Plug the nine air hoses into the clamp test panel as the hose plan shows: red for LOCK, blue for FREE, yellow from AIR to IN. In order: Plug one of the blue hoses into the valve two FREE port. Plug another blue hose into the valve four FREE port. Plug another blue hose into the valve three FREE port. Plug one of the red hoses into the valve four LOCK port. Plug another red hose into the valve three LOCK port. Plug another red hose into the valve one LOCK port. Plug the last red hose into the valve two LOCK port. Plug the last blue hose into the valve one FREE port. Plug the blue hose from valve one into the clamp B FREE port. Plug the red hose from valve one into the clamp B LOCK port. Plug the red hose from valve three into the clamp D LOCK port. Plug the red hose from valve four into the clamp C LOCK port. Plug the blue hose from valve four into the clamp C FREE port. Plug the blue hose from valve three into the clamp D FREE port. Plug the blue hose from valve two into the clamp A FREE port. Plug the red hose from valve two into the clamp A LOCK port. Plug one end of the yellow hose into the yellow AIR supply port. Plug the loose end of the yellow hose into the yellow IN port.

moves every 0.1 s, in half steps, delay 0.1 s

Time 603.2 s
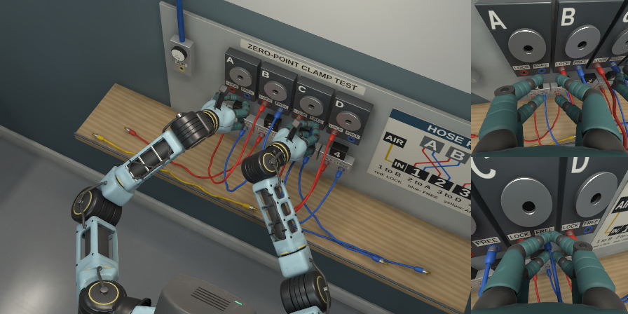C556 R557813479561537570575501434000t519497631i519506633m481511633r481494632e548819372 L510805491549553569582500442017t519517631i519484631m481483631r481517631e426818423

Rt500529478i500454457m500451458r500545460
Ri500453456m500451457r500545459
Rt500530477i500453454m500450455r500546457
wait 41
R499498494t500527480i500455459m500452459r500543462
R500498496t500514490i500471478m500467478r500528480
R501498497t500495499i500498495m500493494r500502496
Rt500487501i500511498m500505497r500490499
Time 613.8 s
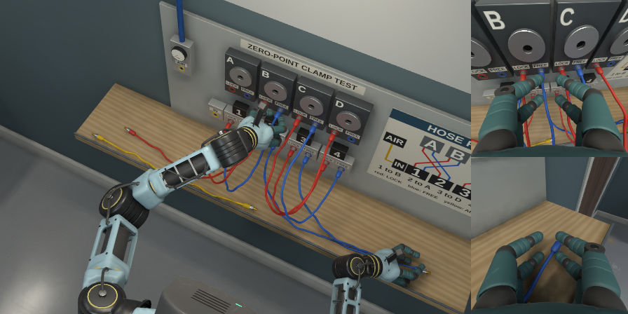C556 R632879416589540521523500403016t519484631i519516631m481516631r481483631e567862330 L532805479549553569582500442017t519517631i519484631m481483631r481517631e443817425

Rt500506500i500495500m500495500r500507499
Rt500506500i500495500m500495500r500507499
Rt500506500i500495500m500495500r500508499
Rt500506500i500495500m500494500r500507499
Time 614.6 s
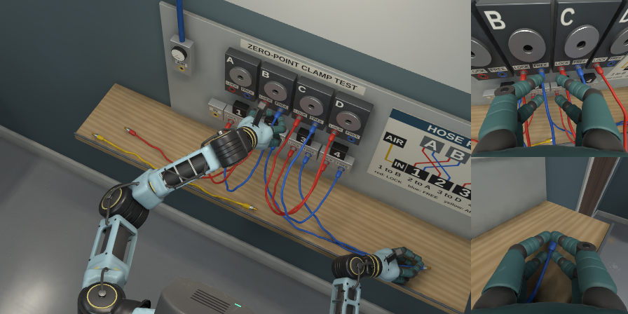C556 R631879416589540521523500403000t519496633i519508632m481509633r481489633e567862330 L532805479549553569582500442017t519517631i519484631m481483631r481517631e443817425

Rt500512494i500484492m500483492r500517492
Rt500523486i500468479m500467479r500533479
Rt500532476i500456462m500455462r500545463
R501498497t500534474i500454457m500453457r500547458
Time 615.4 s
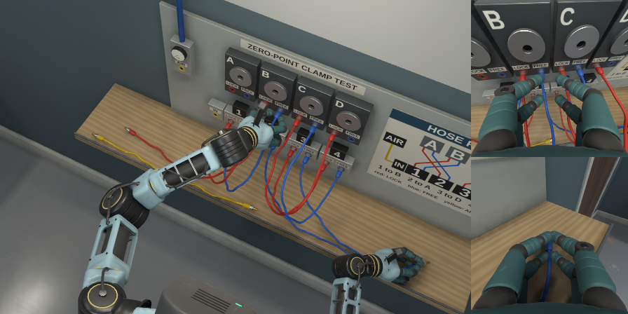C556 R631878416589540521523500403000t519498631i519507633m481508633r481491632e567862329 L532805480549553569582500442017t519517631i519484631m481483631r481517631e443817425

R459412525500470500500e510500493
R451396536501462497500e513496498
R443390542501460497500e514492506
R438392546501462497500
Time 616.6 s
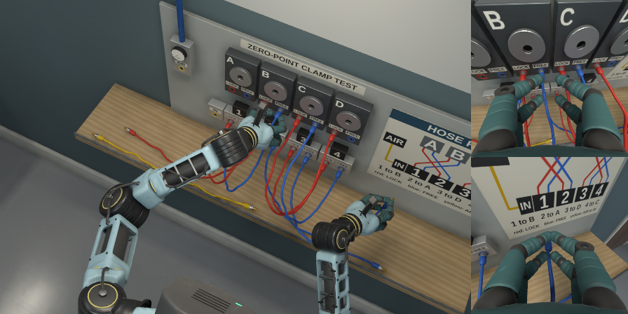C556 R602833438571540558563500423000t519498631i519507633m481508633r481491632e567855343 L532805480549553569582500442017t519517631i519484631m481483631r481517631e443817425

R415414558500480500500
R411424560500478500500e475446562
R412434561501476502500e474446555
R424450562501476502500e478450546
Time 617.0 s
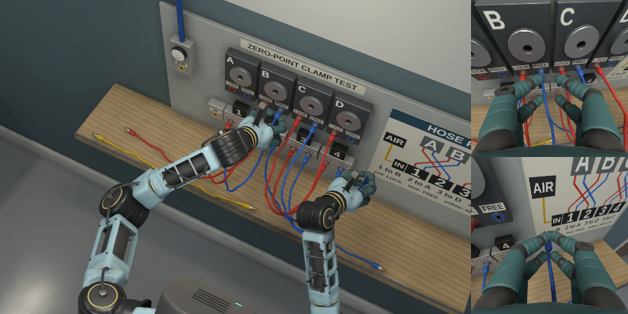C556 R588819448564540565571499430000t519498631i519507633m481508633r481491632e562846355 L532805480549553569582500442017t519517631i519484631m481483631r481517631e443817425

R441466561501478502500
R464482549501484502500
R482492536500490500500
R496498520500494500500
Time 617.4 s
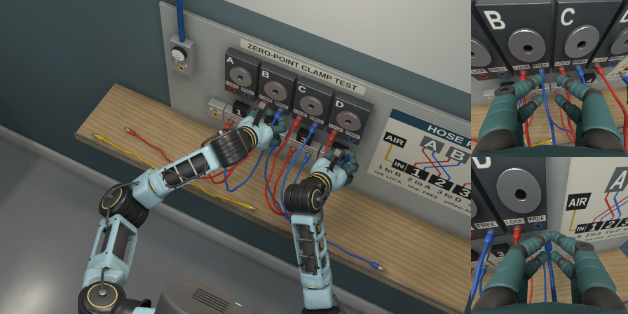C556 R577813459556541572579500439000t519498631i519507633m481508633r481491632e559839361 L532805480549553569582500442017t519517631i519484631m481483631r481517631e443817425

hold
R502498499
hold
hold
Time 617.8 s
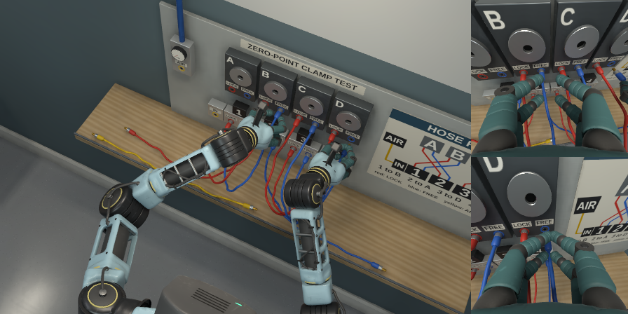C556 R576812462554541574581500441000t519498631i519507633m481508633r481491632e559837362 L532805480549553569582500442017t519517631i519484631m481483631r481517631e443817425

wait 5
R501500497
hold
hold
R504500498509496496500
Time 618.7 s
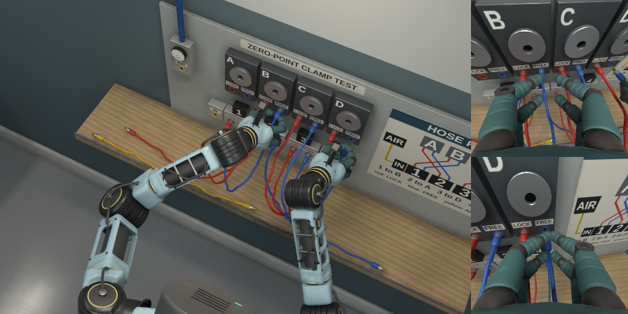C556 R576813462554541574581500441000t519498631i519507633m481508633r481491632e559838362 L532805480549553569582500442017t519517631i519484631m481483631r481517631e443817425

R504502500520492490500
R506502504523492488500
R507500505
R506498508
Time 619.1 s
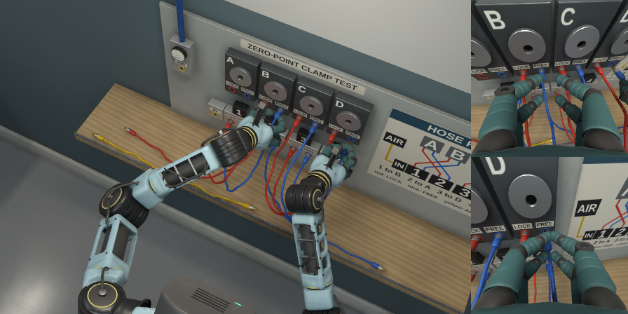C556 R577813462553533578582501443000t519498631i519507633m481508632r481491632e560841360 L532805480549553569582500442017t519517631i519484631m481483631r481517631e443817425

R506500508
R504498509
R506500508
R505500506
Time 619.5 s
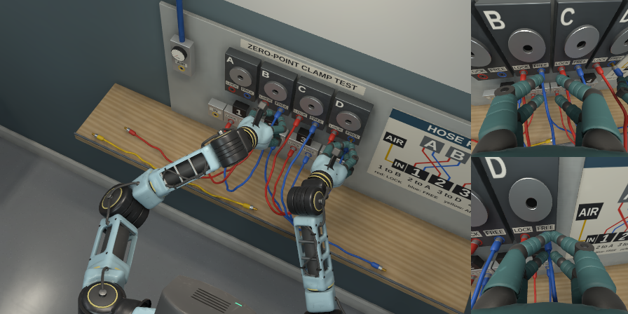C556 R578813464553529579583501444000t519498631i519507633m481508632r481491632e561841359 L532805480549553569582500442017t519517631i519484631m481483631r481517631e443817425

hold
hold
hold
R505500502
R501500493
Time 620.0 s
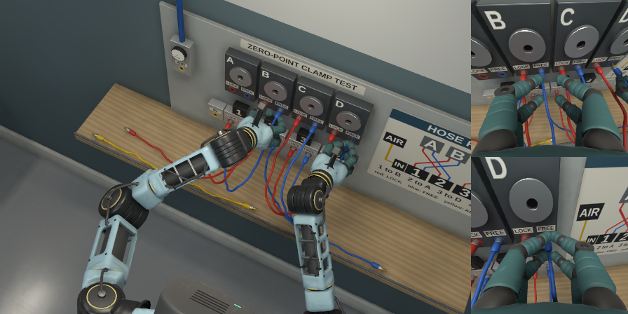C556 R578813465553530579583501444000t519498631i519507633m481508632r481491632e560841360 L532805479549553569582500442017t519517631i519484631m481483631r481517631e443817425

R496500484
R494500483
hold
hold
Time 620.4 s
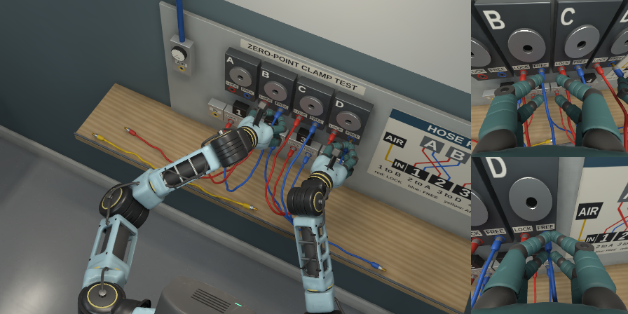C556 R578813463553530579583501444000t519498631i519507633m481508632r481491632e560842359 L532805480549553569582500442017t519517631i519484631m481483631r481517631e443817425

hold
hold
hold
hold
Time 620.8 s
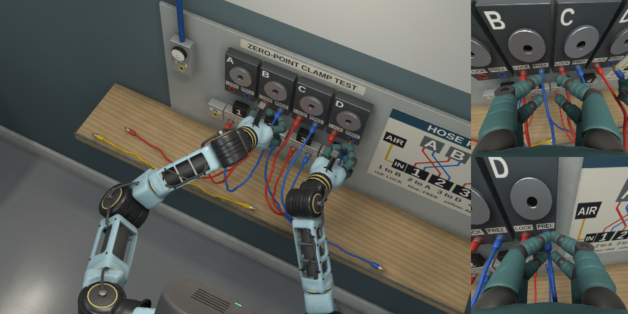C556 R577813463553529579583501444000t519498631i519507633m481508632r481491632e560842359 L532805479549553569582500442017t519517631i519484631m481483631r481517631e443817425

hold
R500498496500498500500
R501498497500496500500
R503498501
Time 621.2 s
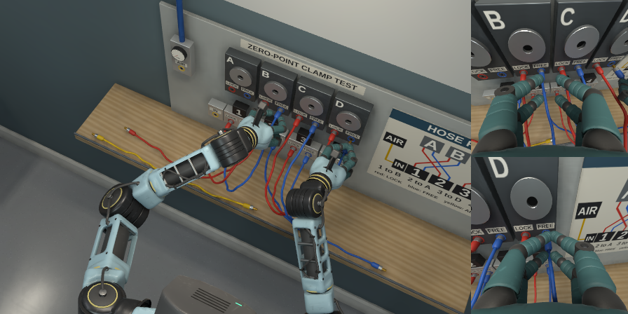C556 R577813463553530580583501445000t519498631i519507633m481508632r481491632e560842359 L532805480549553569582500442017t519517631i519484631m481483631r481517631e443817425

R504498504
R504498507
R504498509
R506498508
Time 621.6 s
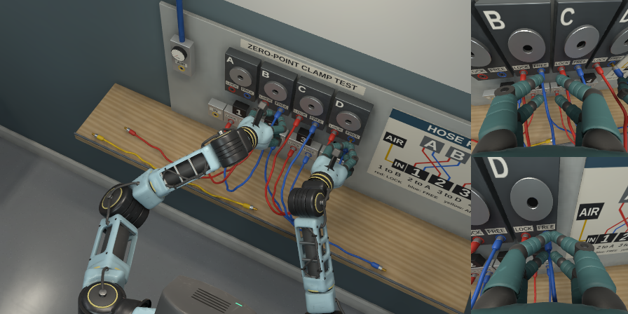C556 R578813464552530580584501446000t519498631i519507633m481508632r481491632e561842359 L532805480549553569582500442017t519517631i519484631m481483631r481517631e443817425

R506498508
hold
hold
hold
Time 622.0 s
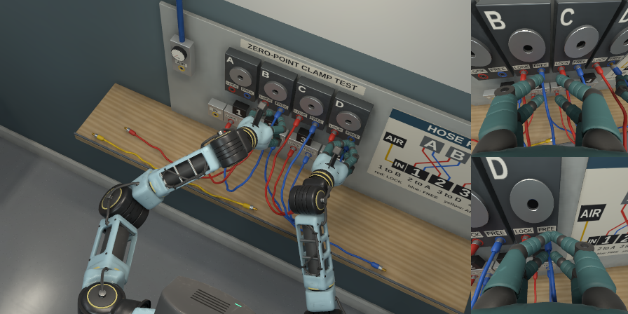C556 R578812465552530580584501446000t519498631i519507633m481508632r481491632e561841360 L532805479549553569582500442017t519517631i519484631m481483631r481517631e443817425

hold
R508502507
R512502514
R514502520e511486508
R516502523
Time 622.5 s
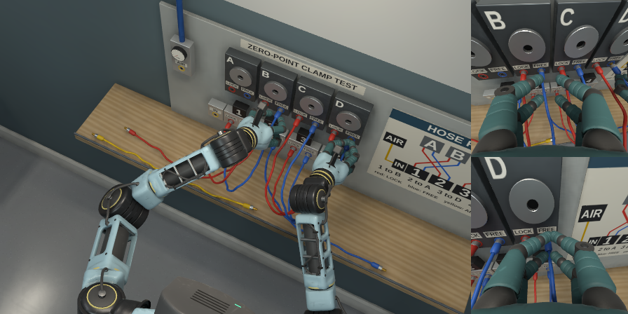C556 R579813466552530580584501446000t519498631i519507633m481508632r481491632e561840360 L532805479549553569582500442017t519517631i519484631m481483631r481517631e443817425

R518502522
R518504522
R517506521
R513506518t500532475
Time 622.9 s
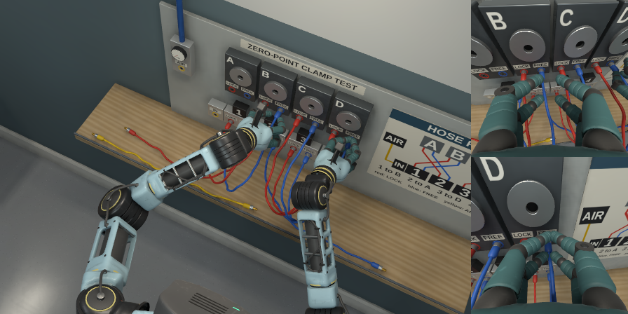C556 R580812468552530580584501446000t519498631i519507633m481508632r481491632e562838361 L532805479549553569582500442017t519517631i519484631m481483631r481517631e443817425

R506502504
R499500494t500530478i500456462m500456462r500544463
R496500487t500530477i500456460m500455461r500545462
R495500485t500531476i500455459m500454459r500545460
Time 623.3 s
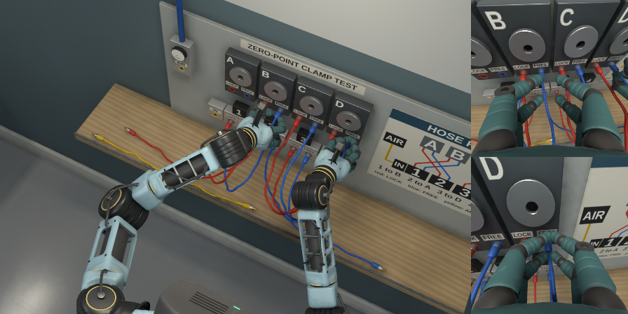C556 R579813467551531580584501446000t519498631i519507633m481508632r481491632e562838361 L532805479549553569582500442017t519517631i519484631m481483631r481517631e443817425

R495498485i500455458m500454458r500546459
Rt500532475i500454457m500453457r500547458
hold
hold
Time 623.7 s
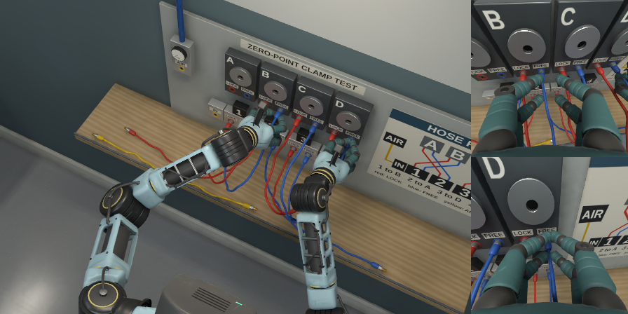C556 R579813467552530580584501446000t519498631i519507633m481508632r481491632e561840360 L532805480549553569582500442017t519517631i519484631m481483631r481517631e443817425

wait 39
Rr500546458
hold
hold
hold
hold
R497498495
R498498496t500526480i500459465m500458465r500541466
R499498498t500509492i500479485m500478485r500522486
R501498497t500490499i500503497m500501497r500499497
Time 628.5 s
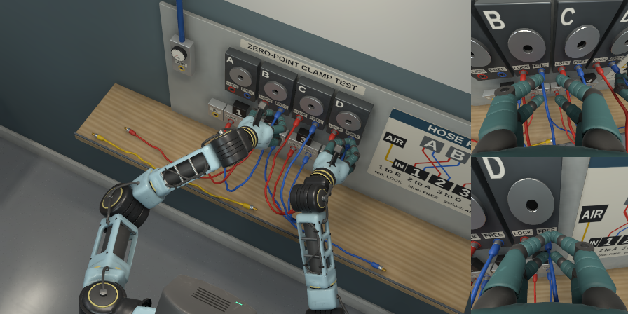C556 R579813467552529580584501446000t519498631i519507633m481509633r481491632e561840360 L532805480549553569582500442017t519517631i519484631m481483631r481517631e443817425

R501496497t500486500i500510499m500508498r500492499
Rm500509499r500491499
R499492494r500492500
R499488494m500503500r500497500
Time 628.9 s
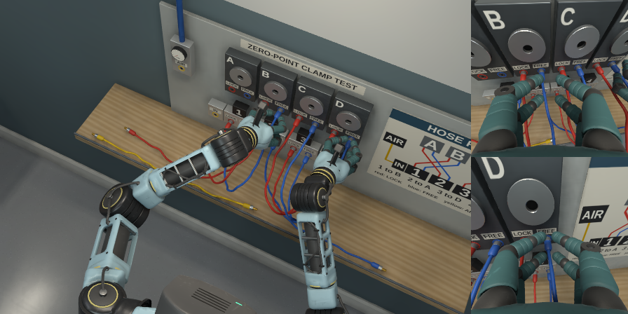C556 R579813467552529580584501446011t519486630i519513631m481514631r481486631e561840360 L532805480549553569582500442017t519517631i519484631m481483631r481517631e443817425

R496480493
R495472489m500499500
R495472489
R497476490
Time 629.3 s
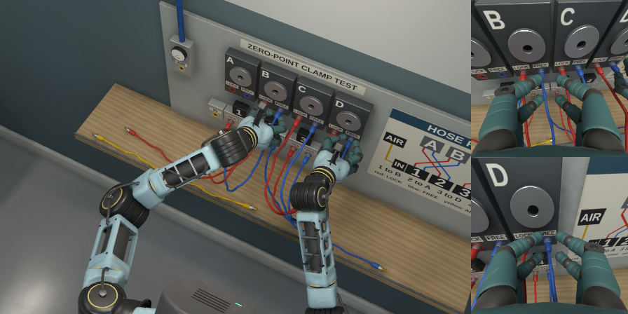C556 R579810466552530580584501446017t519483631i519516631m481517631r481483631e561839361 L532805480549553569582500442017t519517631i519484631m481483631r481517631e443817425

R498484492
hold
hold
hold
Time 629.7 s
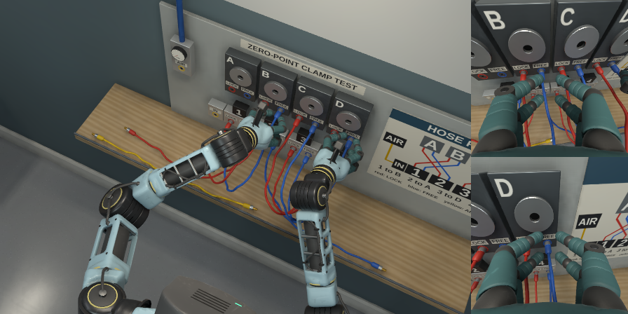C556 R578807465552530580584501446017t519483631i519516631m481517631r481483631e561838362 L532805480549553569582500442017t519517631i519484631m481483631r481517631e443817425

hold
R502498495 L500498496
R504500494 L504498494 B501502500
R506500490 L504498491 B502503500
R506500490 L506498490 B502505500
R507498487 L507500487 B502506500
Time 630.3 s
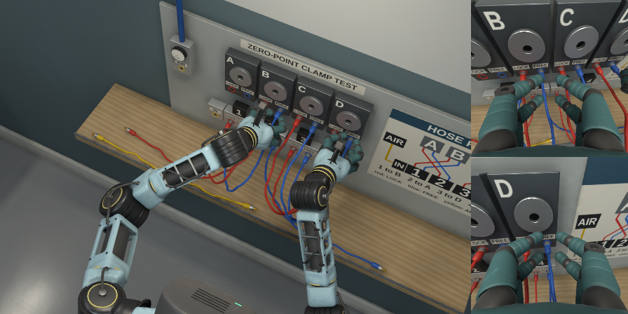C556 R578807465552530580584501446017t519483631i519517631m481517631r481483631e561839362 L532805480549553569582500442017t519517631i519484631m481483631r481517631e443817425

R510498484 L511498481 B503507500
R513498480 L512498479 B504508500
R516500479 L516498479 B504509500
R518500478e518508487 L518498478 B505510500
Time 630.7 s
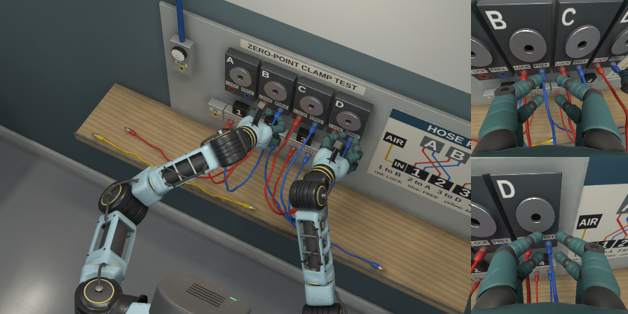C556 R578807465552529580584501446017t519483631i519517631m481517631r481483631e560840363 L532805480549553569582500442017t519517631i519484631m481483631r481517631e442818428

R518498473 L519498475 B505511500
R522498471 L519498471 B506512500
R521498470 L521500470 B506513500
R522498469 L522498469 B507514500
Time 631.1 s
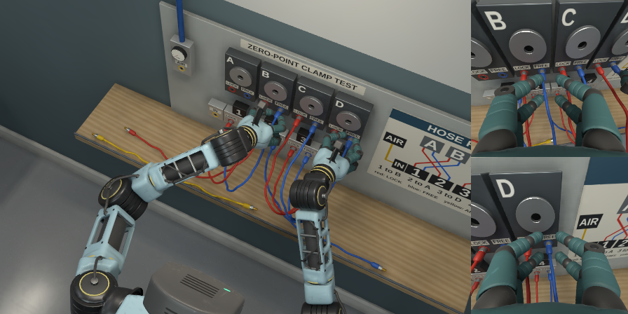C556 R578807465552530580584501446017t519483631i519517631m481517631r481483631e559842364 L532805480549553569582500442017t519517631i519484631m481483631r481517631e442818431

R524500468 L524500468 B507514500
R526500467 L525498465 B507515500
R527500464 L527498464 B507515500
R526498463 L528498462e523494497 B507516500
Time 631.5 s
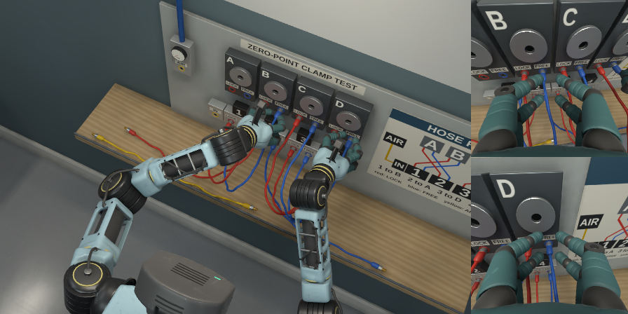C556 R578807466551530580584501446017t519483631i519517631m481517631r481483631e558844367 L532805480549553569582500442017t519517631i519484631m481483631r481517631e441818436

R526498462 L526498462 B507516500
R529498463500500500500 L526498463 B507516500
R527498464 L526500463 B508516500
R529500463 L526500462 B508516500
